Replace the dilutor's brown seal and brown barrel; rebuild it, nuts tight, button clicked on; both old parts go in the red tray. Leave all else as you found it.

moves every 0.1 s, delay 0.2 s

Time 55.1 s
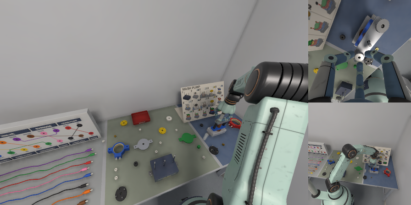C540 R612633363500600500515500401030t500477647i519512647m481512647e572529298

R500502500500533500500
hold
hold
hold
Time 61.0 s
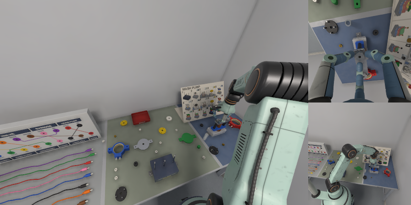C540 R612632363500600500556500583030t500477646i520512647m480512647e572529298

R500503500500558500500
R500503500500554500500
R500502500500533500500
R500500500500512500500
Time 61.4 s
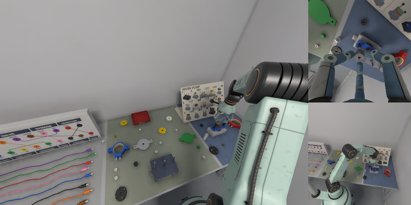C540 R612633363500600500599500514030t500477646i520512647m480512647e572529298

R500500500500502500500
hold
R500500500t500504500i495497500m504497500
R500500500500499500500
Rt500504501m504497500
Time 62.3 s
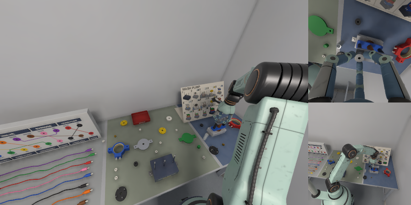C540 R612633363500600500600500507023t500479647i516509648m483509648e572530298

R500500500500451500500t500510496i488492493m512494494
R500500500500450500500t500510496i488491493m513494494
R500500500500449500500m512494494
R500499499500449501500
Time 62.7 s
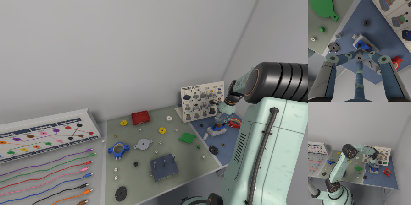C540 R612633363500600500583500555020t500481646i514510647m485508646e572530298

R500499499500449501500i489490493
R500500499500450500500
R500499499500449500500
R500499499500449500500
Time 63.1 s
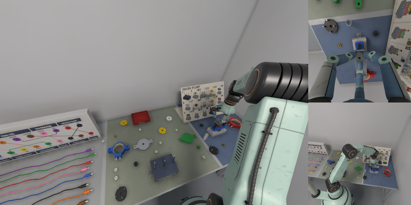C540 R612633363499600500513500599019t500482646i514510647m485509646e572530298

R501500499500449500500
R501499499500448500500
R501499499500449500500
R501500499500450500500
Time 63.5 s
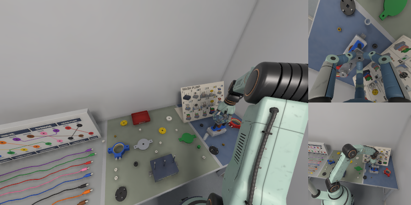C540 R612633363500600500448500586019t500482646i514510647m485509646e572530298

R501500500500449500500
R501500500500449500500
R501499500500449500500
R501499500500450500500
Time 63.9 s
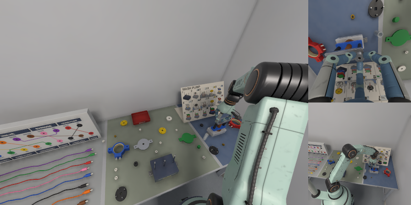C540 R612633364500600500401500517019t500482646i514510647m486509646e572530298

R501500500500450500500
R501500500501453501500
R501499500501470500500
R501497500500489500500
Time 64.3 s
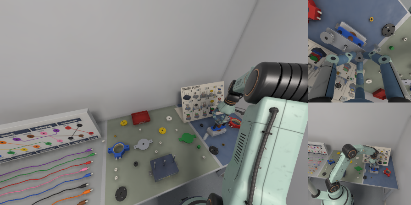C540 R612633363500600500417500445019t500482646i514510647m486509646e573530298

hold
hold
Rt500506497i493492496m507496497
hold
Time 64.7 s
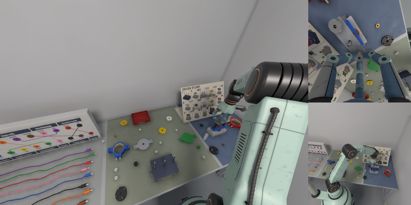C540 R612632363499600500428500430019t500481646i514509647m485509646e572529298

R501498500500501500500t500507497
R502489500500506500500i491492495m507495496
R504479498500513499500t500509496i490492494m509495495
R513481491500526499500t500508496i491493495m507495496
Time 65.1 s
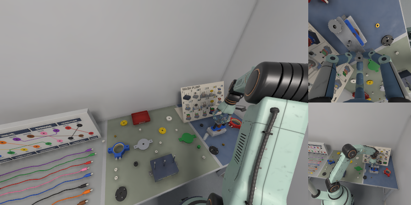C540 R612632363499600500427499432020t500481646i515509647m485509646e572529297

R523491484500539500500t500507497i492493495m506496497
R529506481500547500500t500508497i491493495m507496497
R530519480500551500500t500509496i490492494m508495496
R527528482500553500500t500510496i489491494m509494496
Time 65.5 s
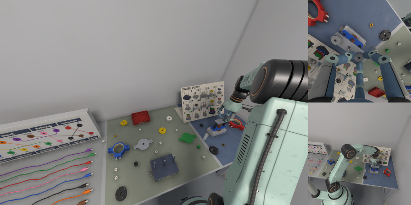C540 R619626359500600501404500471020t500481646i515509647m485509646e575527294

R524533484500554500500t500511495m510494495
R520537486499553500500
R516539489499553499500
R512541492500553499500
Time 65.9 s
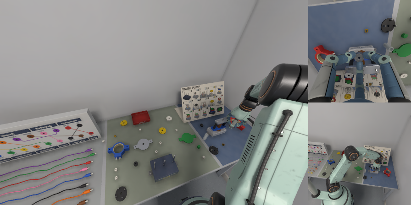C540 R630639351499600501412499548020t500481646i515509647m486508646e583532296

R509541494500552499500
R506541495500550500500
R503538497500546500500
R501530499501532499500
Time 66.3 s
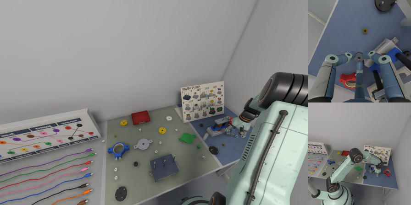C540 R636656348500600500472500596020t500481646i515509647m486509646e590540301

R500521500501516499500
R500511500500506500500t500509496i490492494m507495496
Rt500508497i492494496m505496498
Ri491493495m506496497
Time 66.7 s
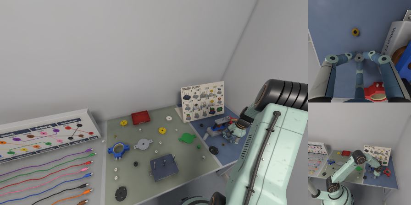C540 R636668347500600501512499599019t500481646i515509647m486509646e592545304

Rt500509496i490492494m507495496
Rt500507497i492494496m506496497
Rt500503499i497498499m502499499
Rt500499500i501501500m499501500
Rt500497500i503502500m497502500
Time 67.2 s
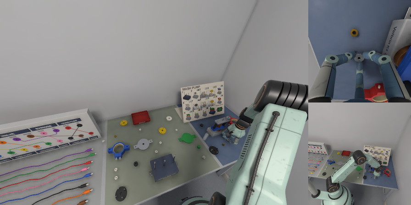C540 R636668348500600501512499599020t500481646i515509646m485509646e592545304

Rt500495500i505502500m496502500
Rt500492500i508504500m492504500
Rt500495500i506503500m494503500
Rt500498500
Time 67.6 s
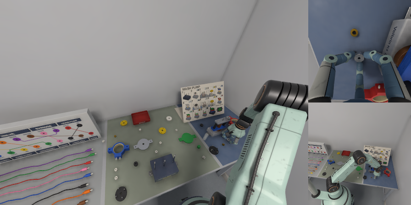C540 R636669348500600501512499599026t500478646i517511647m483510646e592545304

hold
hold
R500488500500501500500
R500475499500505500500
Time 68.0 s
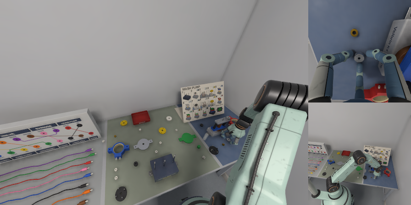C540 R636669348500600501512499599037t500473646i523514647m477513646e592545304

R501469498500521500500
R502469497500537500500
R503467496500546500500
R503465495500550500500
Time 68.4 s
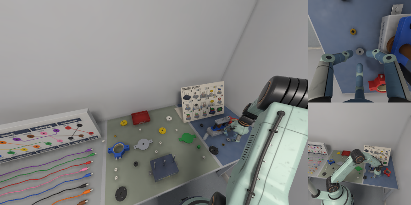C540 R637657347500600501541499591037t500473646i523514647m477513646e589538300

R503465496500551501500
R503466498500550501500
R502467504499550500500
R500468512499550500500
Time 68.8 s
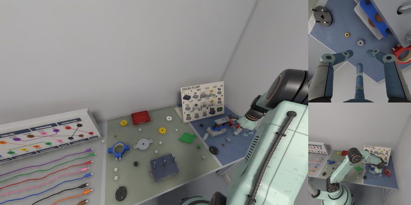C540 R638641345500600501592500539037t500473646i523514647m477513646e586532294

R497474521499551500500
R496480527500551500500
R494486531500551500500
R492490533500551500500
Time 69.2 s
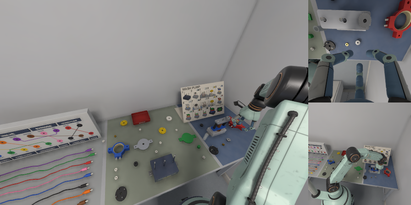C540 R637631351500600500597500474037t500473646i523514647m477513646e584531294

R492496533500549500500
R493501530500545500500
R494506522500535500500
R497509512500522500500
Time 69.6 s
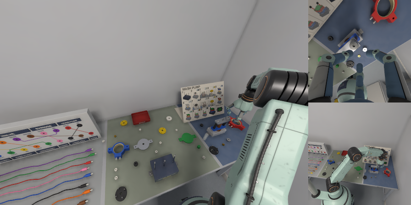C540 R634627365500600500553500415037t500473646i523514647m477513646e584535300

R498506505501511500500
hold
R500500500
hold
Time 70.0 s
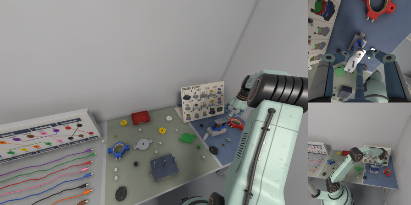C540 R632630370500600500527500404037t500473646i523514647m477513646e584539304

R501501500t500505500i496497500m504498500
R501505500
R500510500i496497500m504498500
R500511500t500505500i495497500m504498500
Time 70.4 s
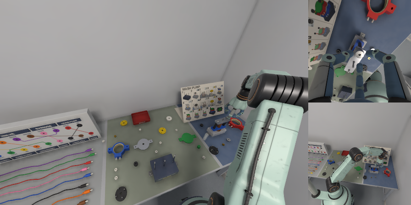C540 R633630370500600501527501404034t500476646i522513647m478513646e584539304

R500509500i495497500m504498500
R500505500t500504500i495497500m504498500
Rt500499500i495497500m504497500
Rt500502499i496498498m502498499
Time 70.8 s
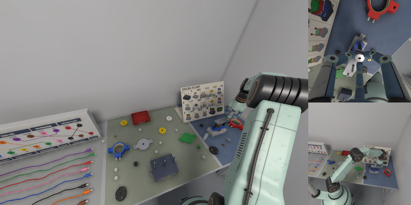C540 R633634370500600501528501404023t500481647i517509647m483510646e585540305

Rt500508496i489494494m509494495
R500501500t500515493i483490489m516491490
Rt500516492i481489488m518490489
Rt500513495i484491491m515492492
Rt500510496i487493493m512494494
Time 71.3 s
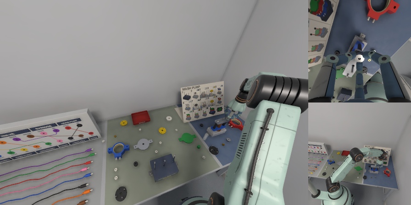C540 R633634370500600501528501404019t500482646i515508646m484509646e585541305

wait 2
R500500500499496500500
R500500499499491500500
R499500499500485500500
R499500499500478500500
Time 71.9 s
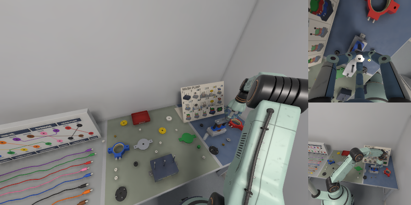C540 R633634370500600500530500404020t500482646i515508646m484509646e585541305

R500500499500464500500t500512495i485492492m514492493
R500500499500452500500t500513494i483491490m516491491
R500500499500447500500t500515493i482489489m518491490
R500500500500445500500i483487489m519494490
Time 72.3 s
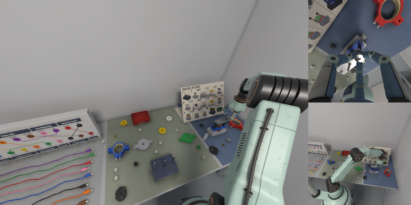C540 R633634370500600500568500427020t500482646i514509646m483508646e585541305

R500500500500444501500i485484489m521498490
R500499499500445501500i488480490m522502491
R500499499500446500500t500511495i491482492m520503493
R500500500500445500500t500513494i487482490m520500491
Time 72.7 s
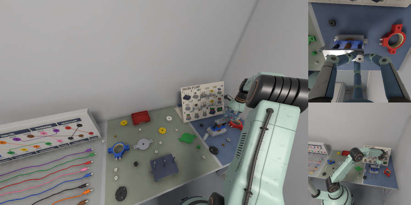C540 R633634370500600500600500500019t500483646i512512646m483504645e585541305

R500500501500445501500t500513493i483483488m519497491
R500500501500446501500i482485488m517496491
R499500501500446500500
R499500501500445500500
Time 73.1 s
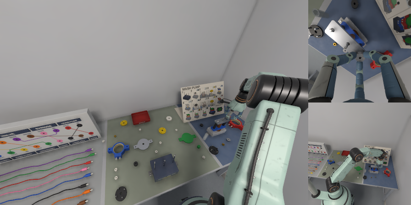C540 R633634370500600500569500572019t500483646i517509647m486508645e585541305

R499500501500445500500
R498500500500446500500
R498500500500445500500
R498500500500446501500
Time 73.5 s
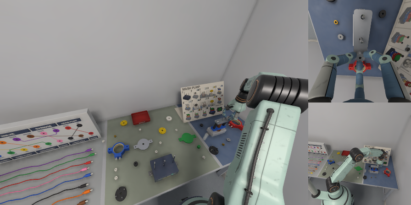C540 R633634370500600500504500600019t500483646i517509647m486508645e585541305

R498500499500445501500t500513494i482484488m517497492
R498500499500445500500
R499500499500446500500
R499500498500446500500
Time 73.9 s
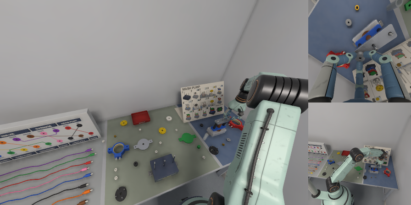C540 R633634370499600501423499564019t500483646i516509647m486508645e585541305

R499500498500445500500
R499500498500445500500m518498492
R500500498500446500500
R500500498500449500500
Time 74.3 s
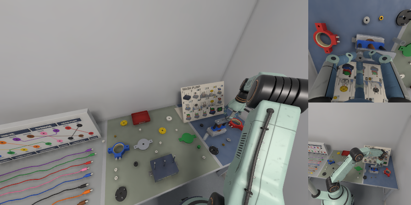C540 R633634370500600500401500487019t500483646i517509647m486508645e585541305

R501500498500468500500
R501500498500489500500
hold
hold
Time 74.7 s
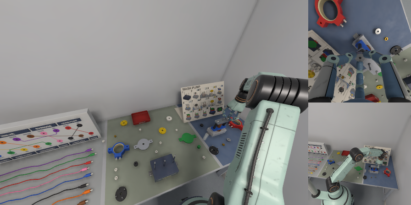C540 R633634371500600500424500435019t500483646i517509647m486508646e585541305

R500500499500500500500
hold
hold
R501500499i480485487m516499492
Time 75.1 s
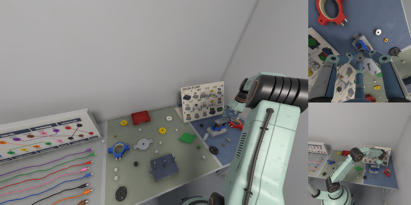C540 R632634371500600500425500434019t500483646i517508647m487508645e585541305

R500500500500500500500
hold
hold
hold
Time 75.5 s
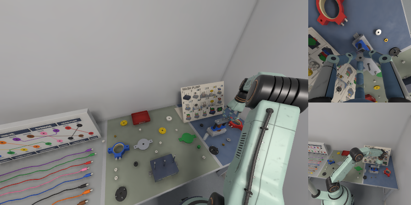C540 R632634371500600500425500433019t500483646i517508647m487509645e585541305

Rt501512494i480486488m513496493
R501500498500501500500t500506497i490493495m507499497
R502500498500506500500t500499500i500500501m500501500
R502499498500525500500t500498500i502501500m498502500
R502498498500545500500t500497500i503502500m497502500
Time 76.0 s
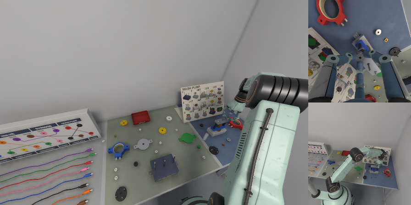C540 R632634371500600500423500436020t500482646i518508647m486509646e585541305

R501497499500555500500
R500497500500556499500
R500498500500556499500
R500499500500556500500
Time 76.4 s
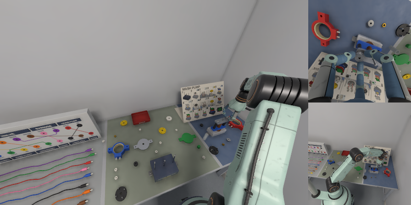C540 R633633370500600500400500495027t500479646i520510647m483512646e585540305

R500500500500556500500t500499500m499500500
R500500500500555500500m498500500
R500500500500555500500i499501500m498500501
R500500500500555500500
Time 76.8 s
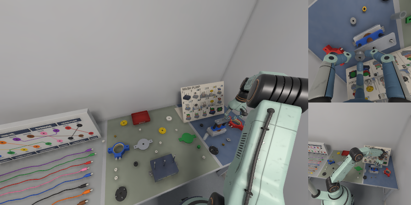C540 R633633370500600500437500578028t500478646i521510647m483511646e584540305

R500500500500557500500t500499501m498501501
R500500500500556500500
R500500500500555500500
R500501500500556500500
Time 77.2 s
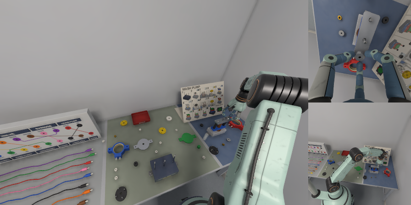C540 R633633370500600500515500599030t500477647i520511647m481511647e584540304

R500501500500556500500
R500500500500555500500
R500500500500556500500
R500500500500555500500
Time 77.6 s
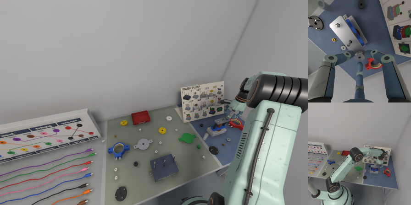C540 R633633370500600500584500554030t500477647i520511647m480512647e584540305

R500500500500556500500
R500500500500556500500
R500500500500556500500
R500500500500555500500
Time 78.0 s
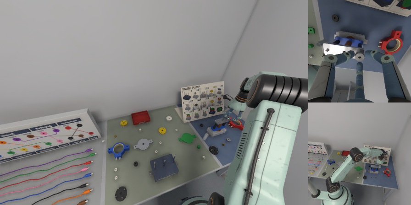C540 R633633370500600500599500484030t500477647i520511647m480512647e584540305

R500500500499556500500
R500500500499555499500
R500501500500555499500
R500502500500556500500
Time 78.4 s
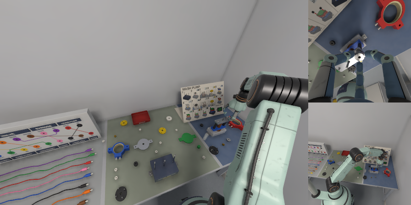C540 R633633370500600500555500416030t500477647i520511647m480512647e585540305

R500503500500555500500
R500503500500551499500
R500502500500533500500m499499500
R499502501500513500500m496498501
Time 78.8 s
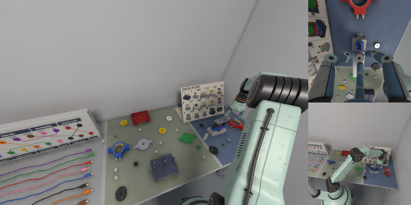C540 R633634370500600500476500403029t500477647i520511647m483514646e585541305

hold
Rm499500500
hold
Rt500506500i495497500m505497500
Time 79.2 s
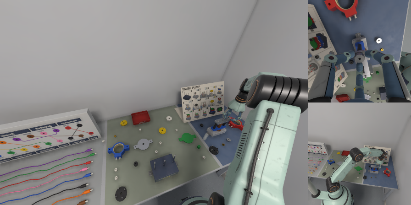C540 R633634370500600500457500410030t500477647i520511647m480511647e585541305

Rm505498500
R500500500500499500500t500506500i494497500m505498500
R500500500500496500500t500501499i498499499
R500500500500491500500t500505498i494497497m505497498
R500500500500474500500t500509496i490494494m510494495
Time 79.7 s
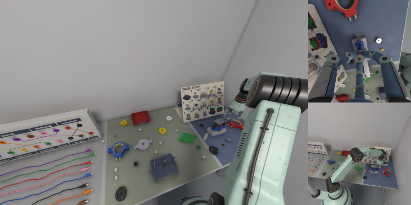C540 R633634370500600500458500409022t500482648i517510648m483510647e585541305

R500500500500455500500t500512495i487492493m514493493
R499500500500447500500t500511495
R499500500500445500500
R500500499500444500500m513493493
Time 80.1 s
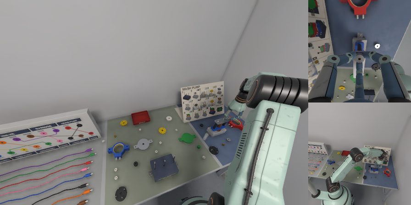C540 R633634370500600500504500400020t500483647i515509647m484509647e585541305

R500499499500444501500
R500499499500445501500
R500500499500444500500
R500499499500445500500
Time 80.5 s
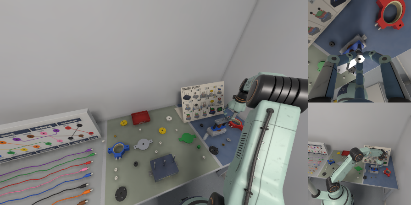C540 R633634370500600500577500436020t500483647i516509647m484509647e585541305

R500499499500444500500
R500500499500445500500
R500499499500445500500
R501499499500445501500
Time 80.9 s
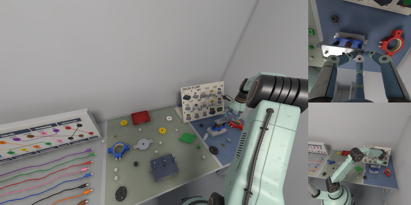C540 R633634370500600500599500514020t500483647i516509647m484509646e584540305

R501500500500444501500
R501499500500444500500
R501499500500445500500
R501500500500445500500
